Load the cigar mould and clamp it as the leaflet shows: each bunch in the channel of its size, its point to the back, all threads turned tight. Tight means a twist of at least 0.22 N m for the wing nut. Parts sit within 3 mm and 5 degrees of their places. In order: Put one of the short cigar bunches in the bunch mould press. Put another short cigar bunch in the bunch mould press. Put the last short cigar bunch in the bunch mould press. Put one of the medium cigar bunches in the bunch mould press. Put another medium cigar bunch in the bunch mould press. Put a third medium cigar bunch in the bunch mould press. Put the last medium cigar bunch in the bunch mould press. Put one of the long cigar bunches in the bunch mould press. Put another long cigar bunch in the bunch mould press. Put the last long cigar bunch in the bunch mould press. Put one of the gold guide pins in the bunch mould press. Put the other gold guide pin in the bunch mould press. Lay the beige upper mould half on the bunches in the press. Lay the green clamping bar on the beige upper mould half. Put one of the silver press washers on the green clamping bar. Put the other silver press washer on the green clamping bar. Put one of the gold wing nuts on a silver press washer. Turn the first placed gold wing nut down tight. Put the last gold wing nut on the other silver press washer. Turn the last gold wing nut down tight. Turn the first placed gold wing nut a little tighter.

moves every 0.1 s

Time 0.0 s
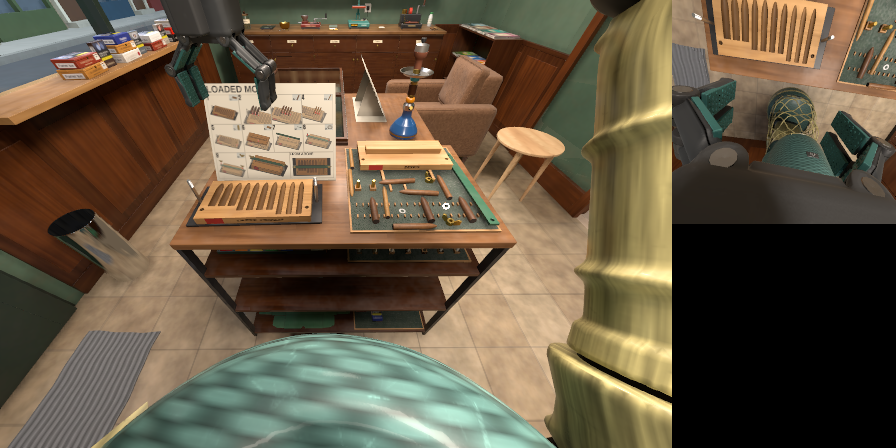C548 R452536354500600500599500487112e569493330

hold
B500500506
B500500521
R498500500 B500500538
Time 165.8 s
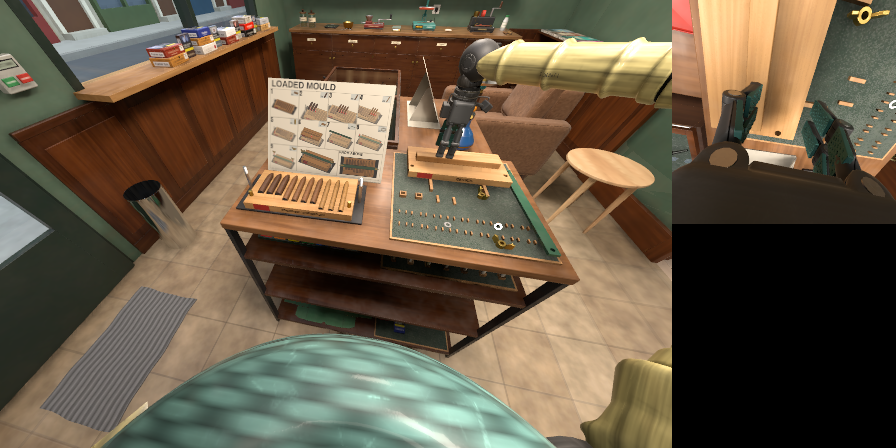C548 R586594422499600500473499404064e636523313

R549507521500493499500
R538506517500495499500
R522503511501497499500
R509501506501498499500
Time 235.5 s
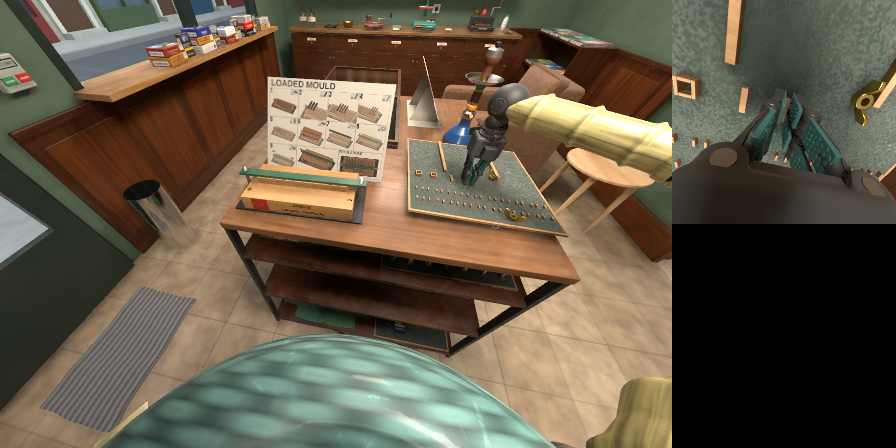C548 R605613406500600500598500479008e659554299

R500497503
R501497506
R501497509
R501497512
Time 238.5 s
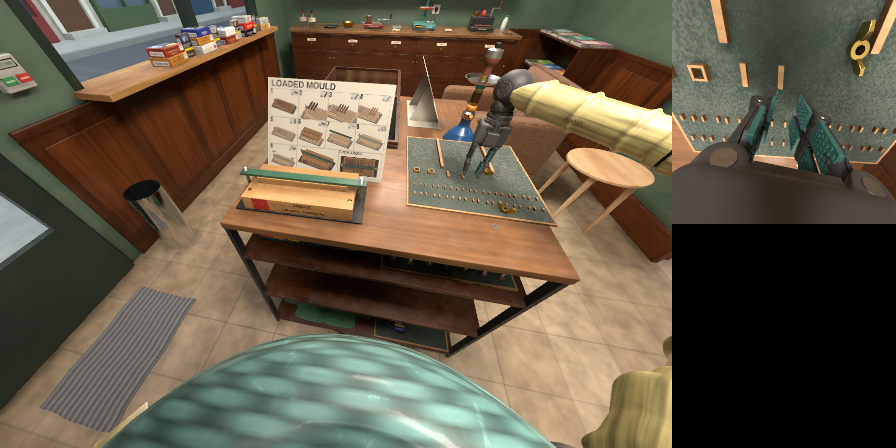C548 R608606408492599487588501452026e656552304

R502484457482540515500
R502493455483542518500
R502498455486542520500
R502499457490540522500
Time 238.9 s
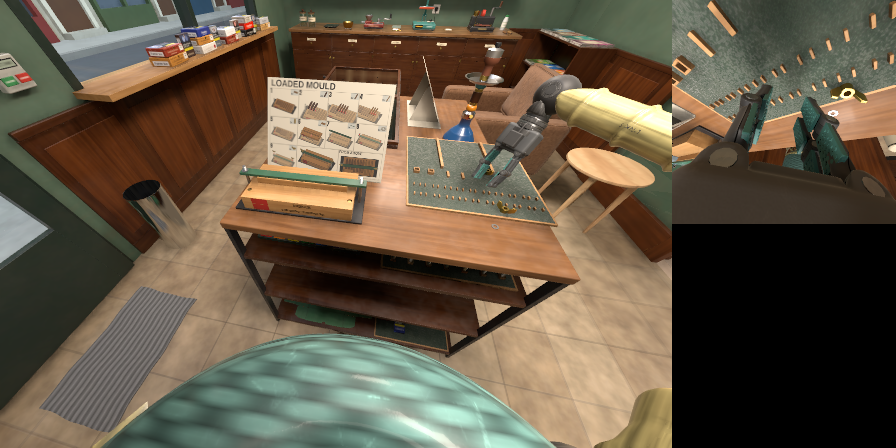C548 R608602389457588480543501410040e667557285

R502500461494537521500e530515426
R502502465497535520500e525514423
R501504467499533519500e520518421
R502508469502531519500e515523419
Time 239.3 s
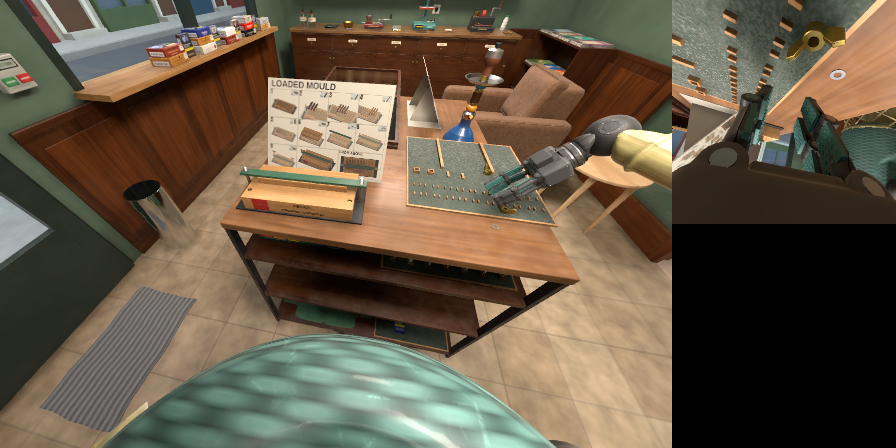C548 R609603375431573503496501400040e678564253

R502510470504530518500e508527420
R502512472505527515500
R501512475506524513500
R501510483505518509500
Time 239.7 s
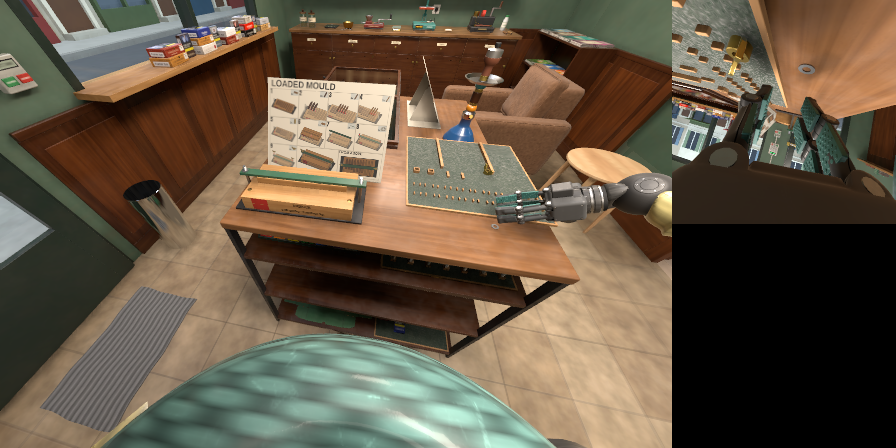C548 R610608362425552542451500413040e680576221

R500506490503510505500
R499503496501504503500
hold
hold
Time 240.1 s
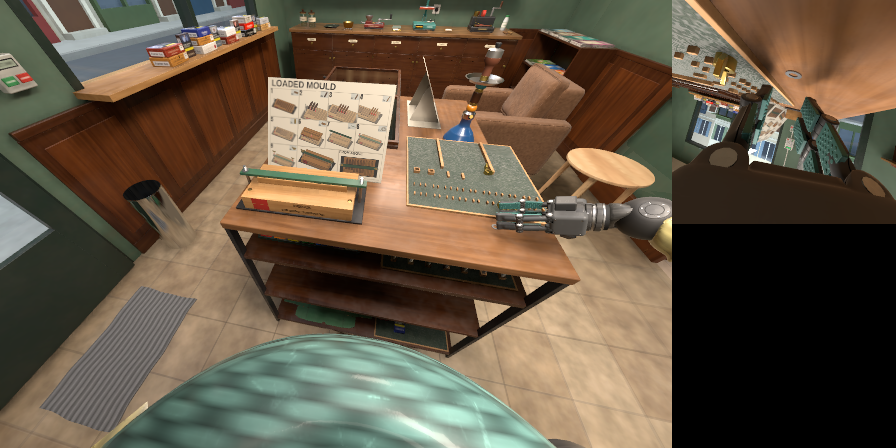C548 R610610359427547550443500418040e679579213

hold
hold
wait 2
R500500501
hold
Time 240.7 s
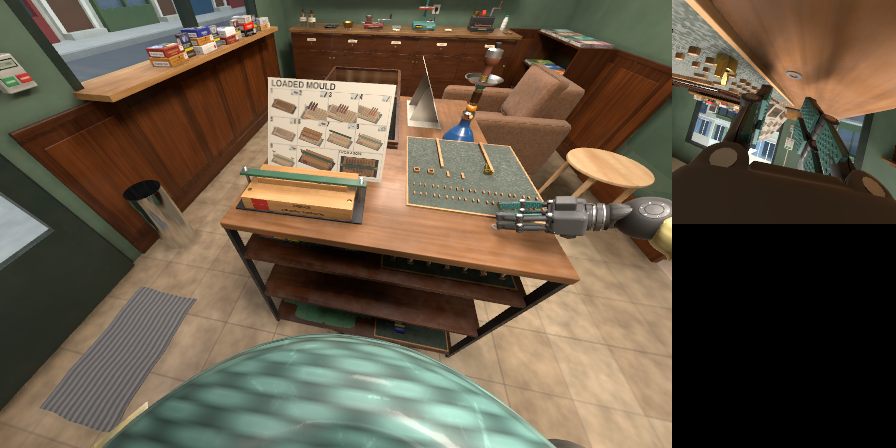C548 R610610360427547550443500418040e679579214

R499500500
hold
R499500500
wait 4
R499502500500500500486
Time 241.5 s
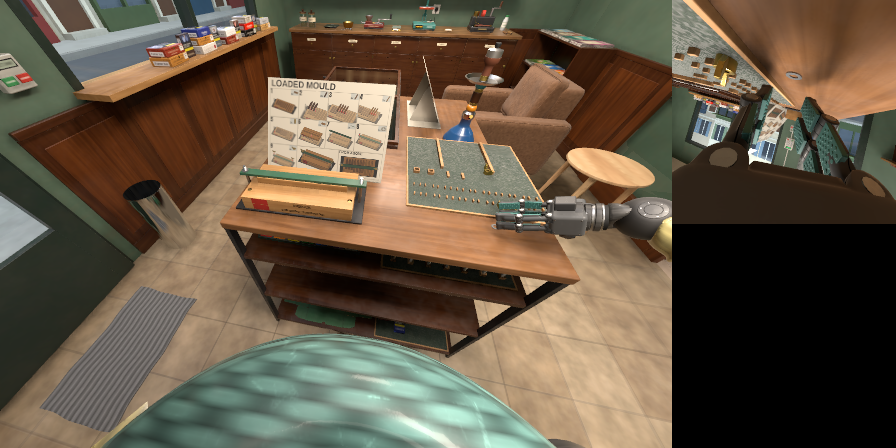C548 R610610360427547550443500418040e679579214

R499506500501500500500
R499509500501500501500
R499510500
R499508500
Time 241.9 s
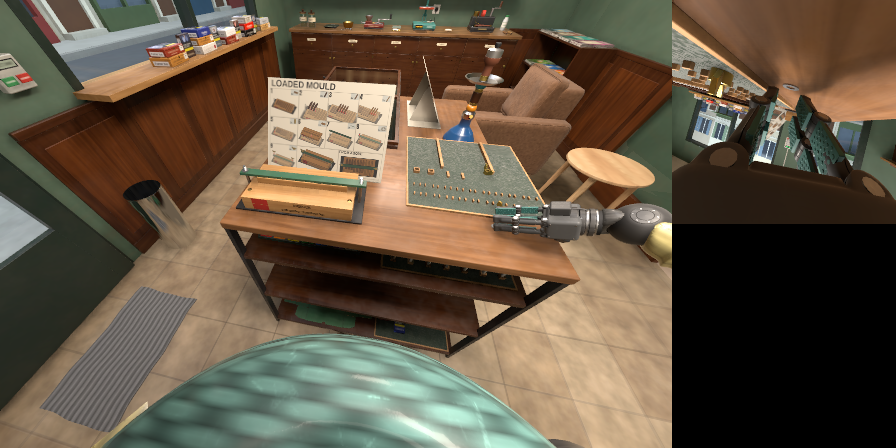C548 R610614360426545550443500418026e679579214

R500505500
R500502500
hold
hold
R499500500500500500491
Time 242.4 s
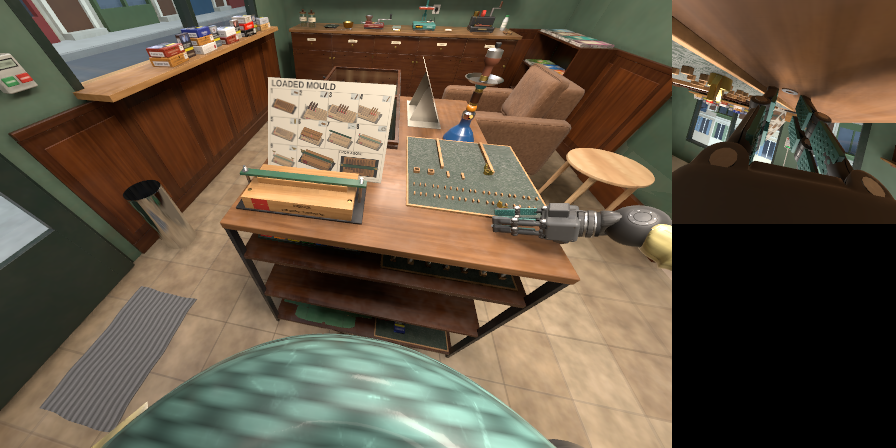C548 R610615360426545550443500418026e679579214

hold
hold
hold
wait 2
R499497500
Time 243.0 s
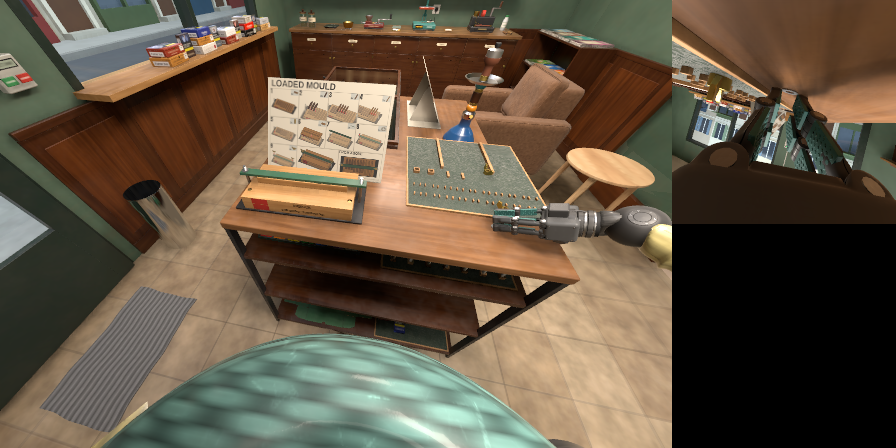C548 R610615360426545550443500418018e679579214

R499492501
R499485505
R499480510
R498484518
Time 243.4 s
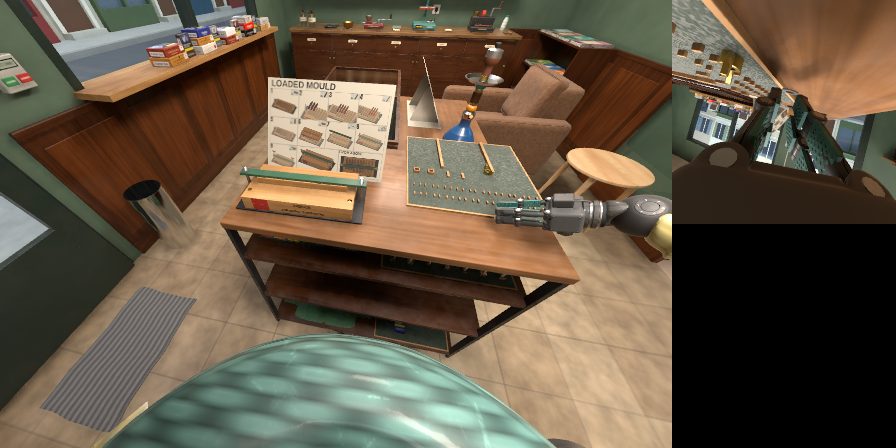C548 R610609363426545551443500418018e679578216

R497491524
R497497530
R498499533
R498499533
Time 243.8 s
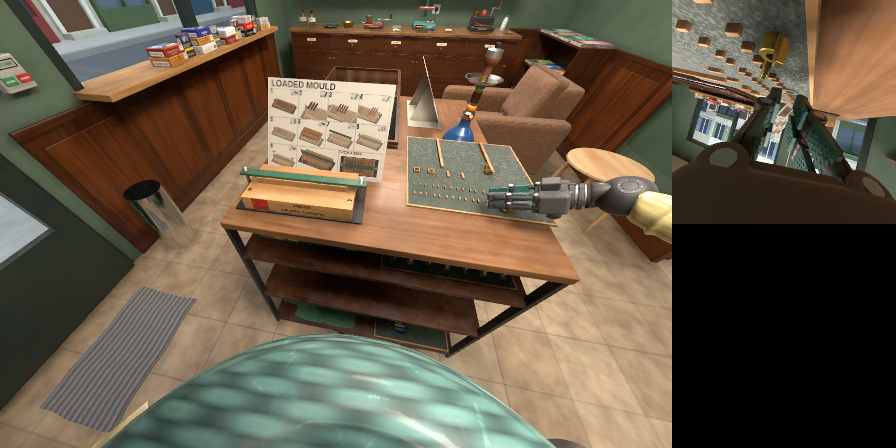C548 R609607375426545550444500417018e680573229

R497499533500501499500
R497500533
R497500533
R497499534
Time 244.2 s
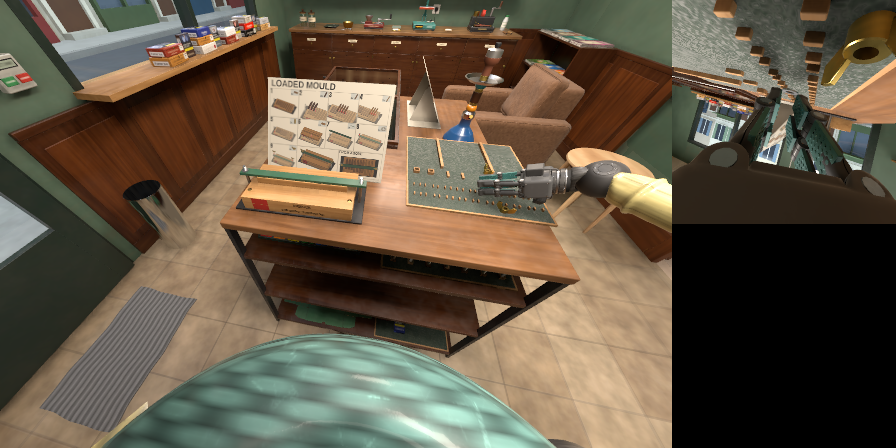C548 R609607391427546550443500418018e679568244

R497499534
R497500533
R497500533
R497500533
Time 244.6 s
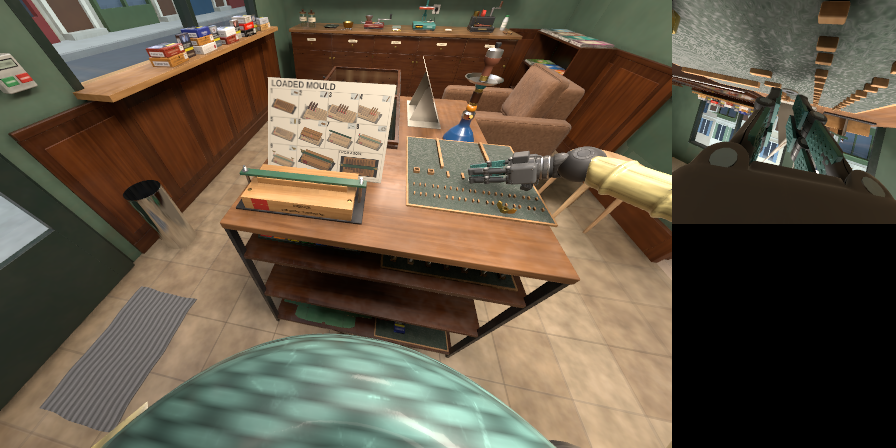C548 R608607406427546550443500418018e676564259

R497502531500500499500
R498503526
R498504520e495504517
R499505512e497507511
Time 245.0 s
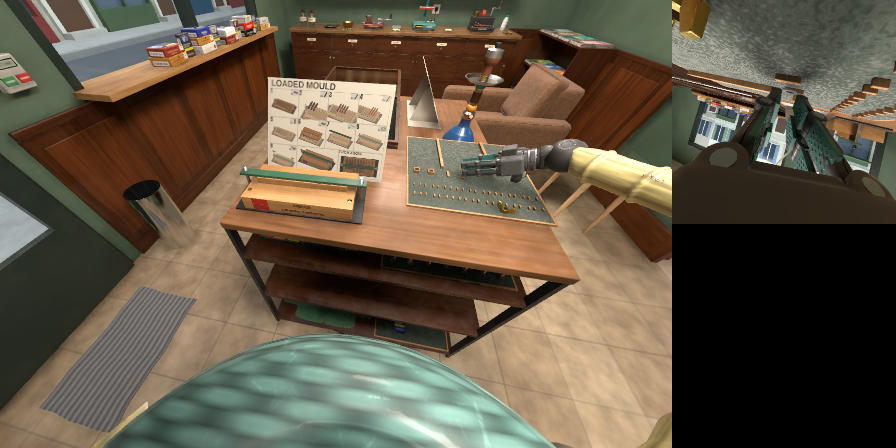C548 R607609416427547550444500417018e673564271

R500503506e499507505
R500502502
R499502499
R499501499500501500500
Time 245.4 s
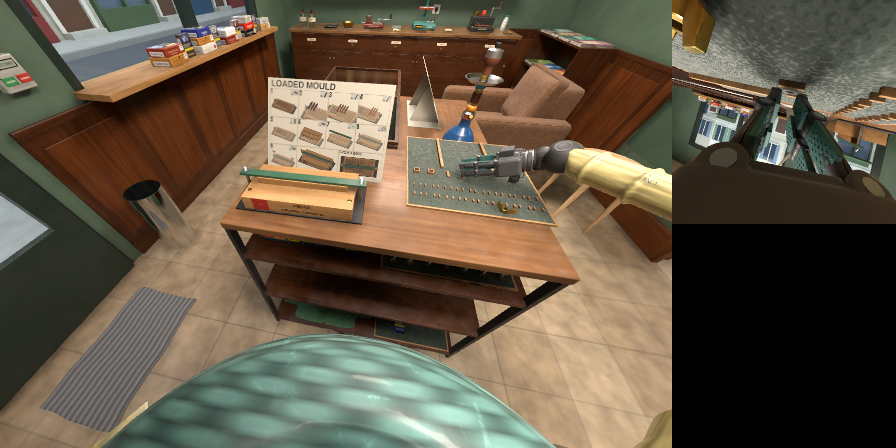C548 R607611418427547550443500418018e673566272

R499500500
R499500500
hold
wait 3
R499499500500500500509
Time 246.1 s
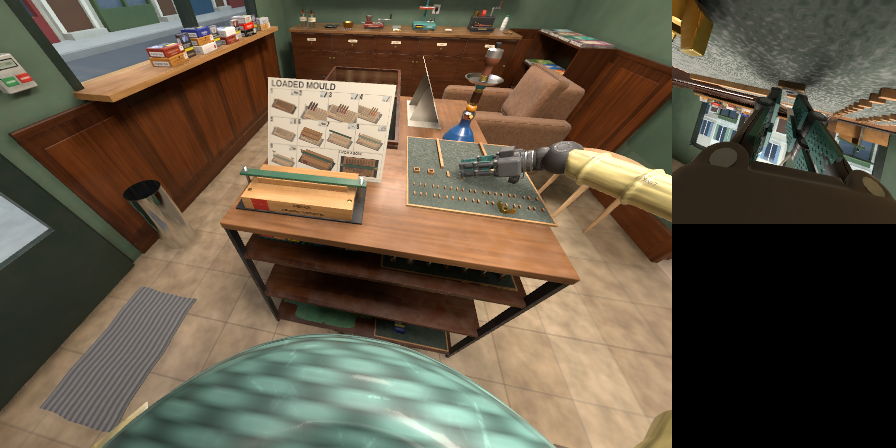C548 R607611418428547551443500418018e673566272

hold
hold
hold
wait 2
R499497500
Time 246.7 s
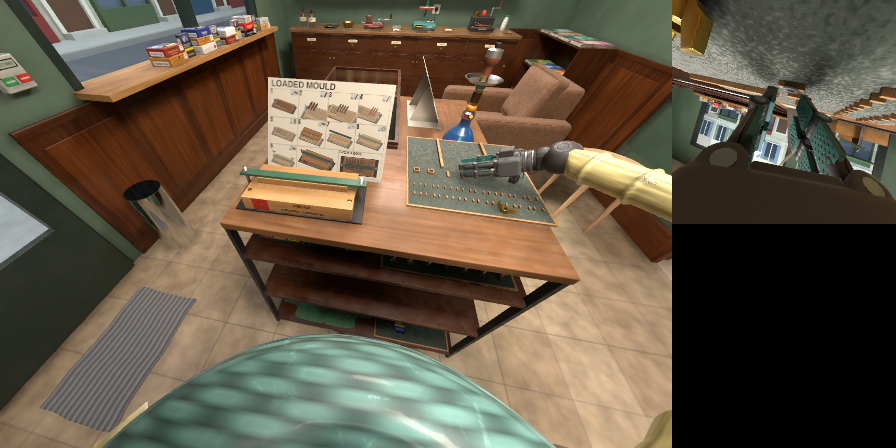C548 R607611418428547551443500418027e673566272

R499494500499501499500
R499491500497506495500
R499490500494511491513
R499492500490515490500e497473499
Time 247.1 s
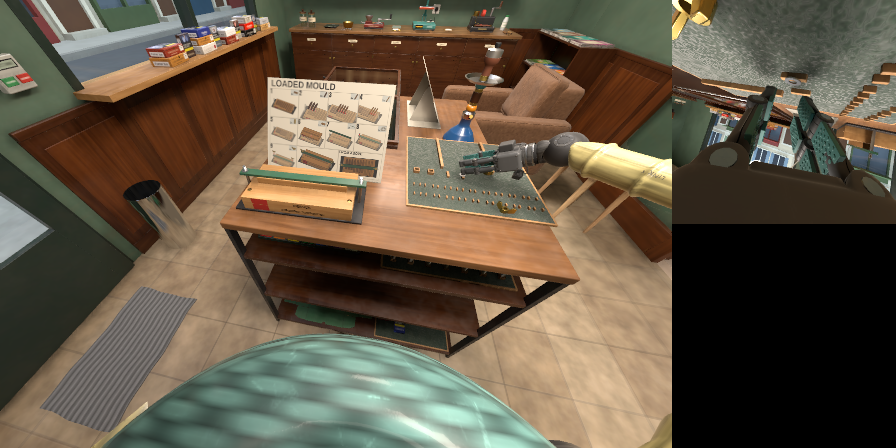C548 R607607418438556555434500425039e673560271

R499497501488517489500e495472502
R500500502488518488500
R499500502486519488500
R499499501483522489500
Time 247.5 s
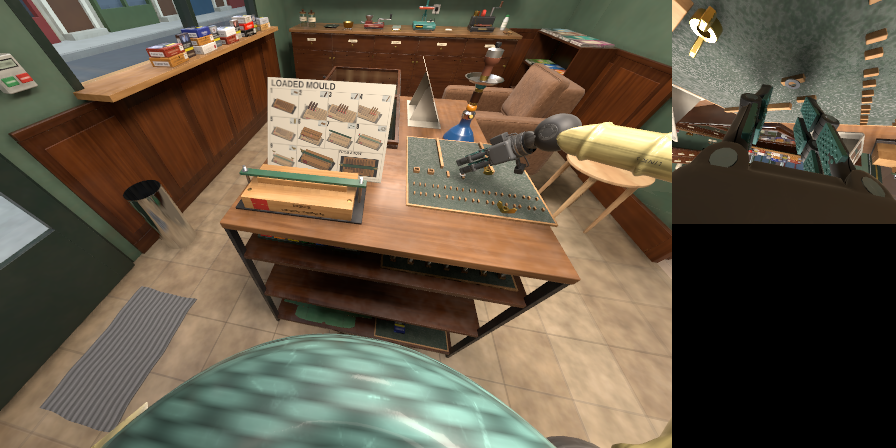C548 R607607418464575555416499446040e669545274

R499500500480524489500
R500501500478525490500e469455534
R499502501473529491500
R498503500469534493500
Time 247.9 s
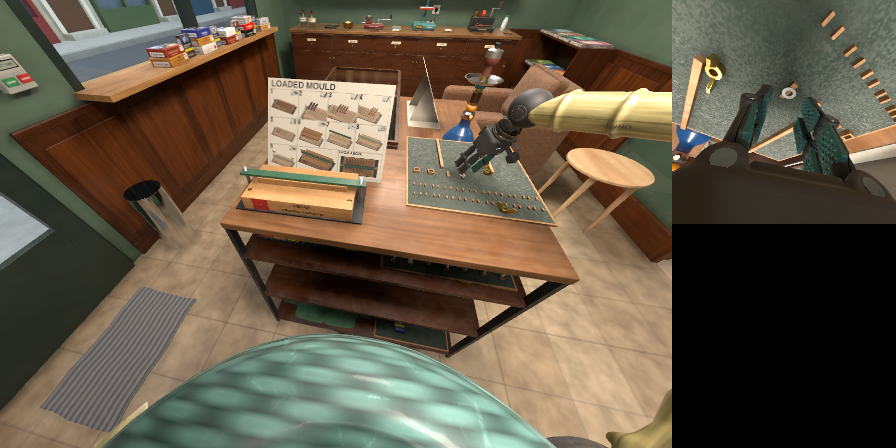C548 R607608418493594532401498485040e656526289

R496502500470532496500
R496502499475526499500
R498502499483517501500
R499502499491508501500
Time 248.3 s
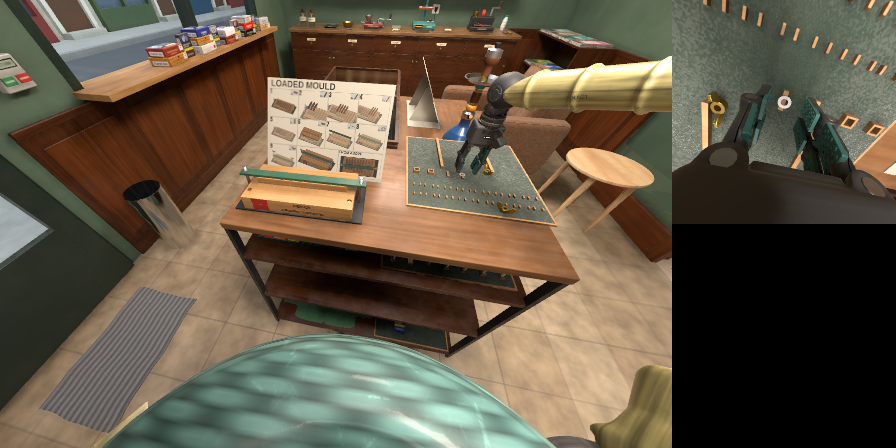C548 R607609418499600502402499519040e641519305

hold
R499499499499501500500
hold
hold
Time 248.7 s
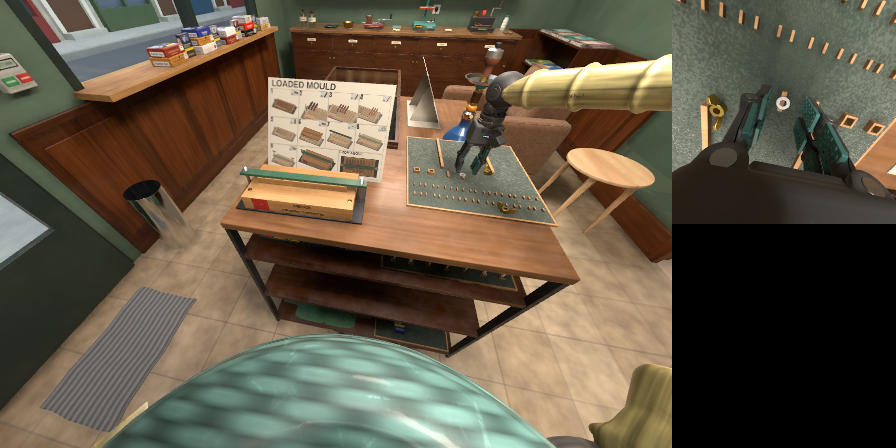C548 R607609418499600501402499521040e640519306

hold
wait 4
R500499499
hold
hold
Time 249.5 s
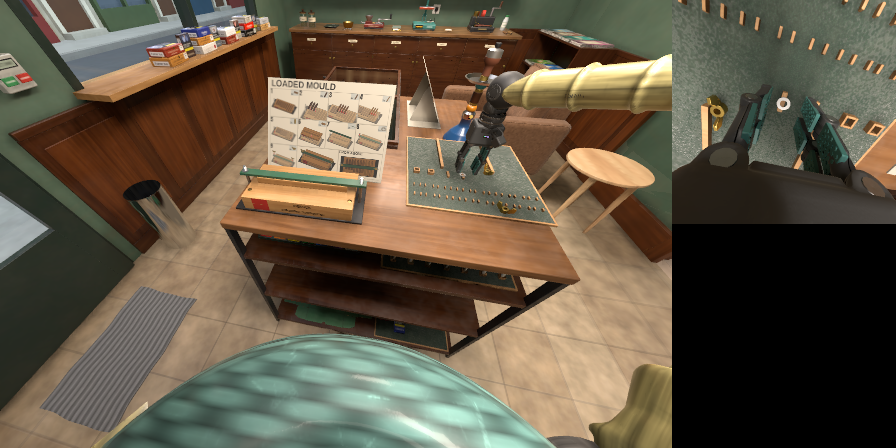C548 R607609417499600501402499521040e640519306

hold
R499504500500500500487
R500508501
R500512501
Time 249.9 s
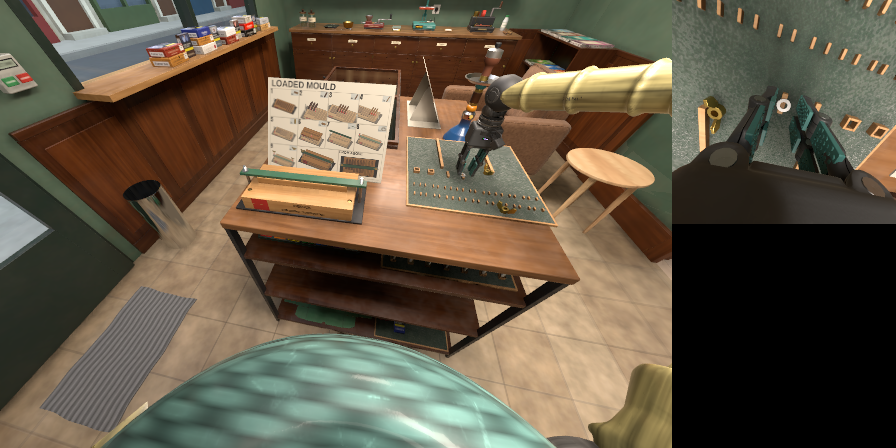C548 R607611418499600501402499521027e640519307

R500513501
R499509500
R499504500
hold
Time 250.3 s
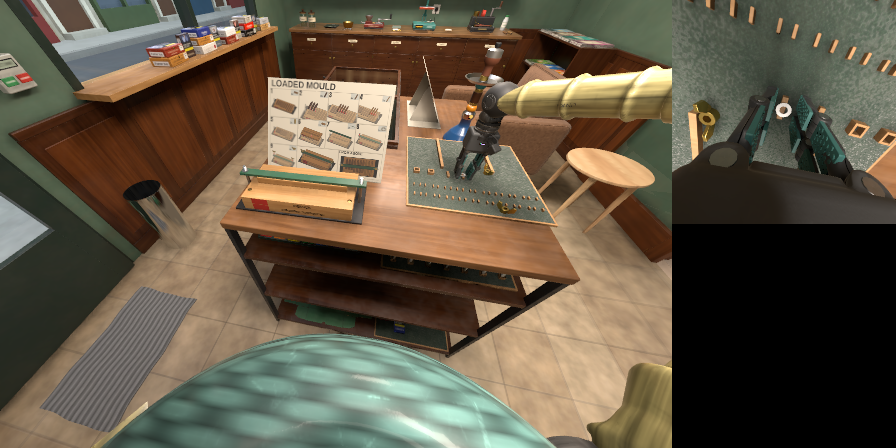C548 R607615418499600501402499521027e640521308

R500500500
R500500500500500500482
hold
hold
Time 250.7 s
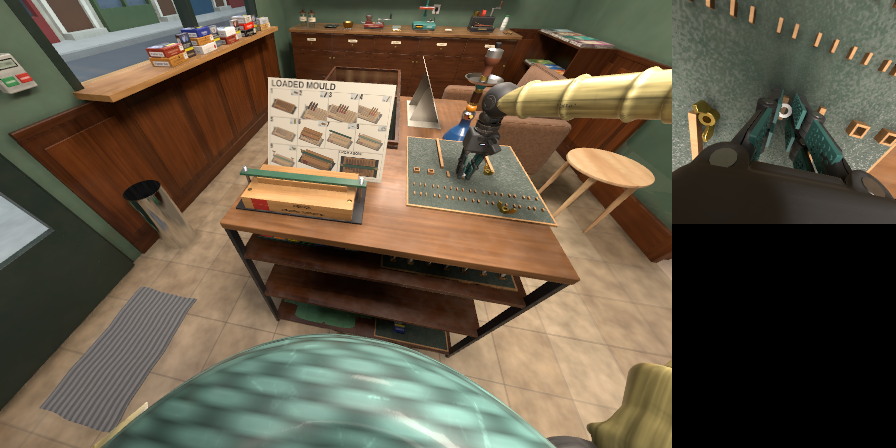C548 R607615418499600501402499521015e640521308

hold
hold
R500499500500500500494
R499499500500500500504
hold
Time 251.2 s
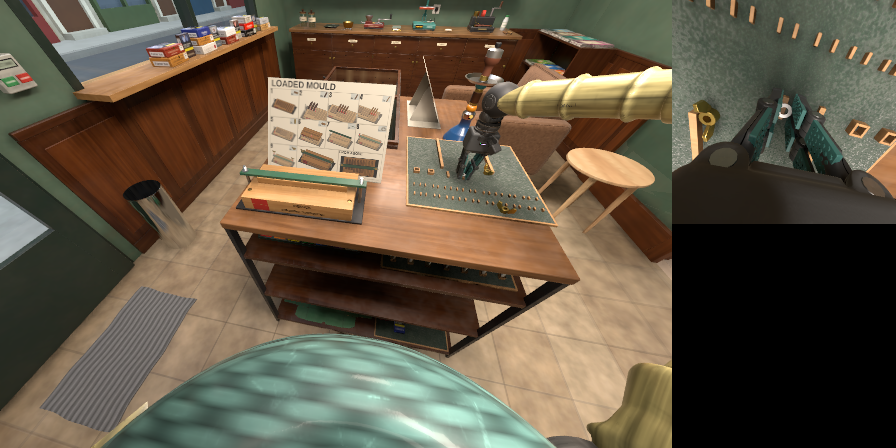C548 R607615418499600501402499521015e640521308

hold
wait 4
R500498499
R498496499
R493490497
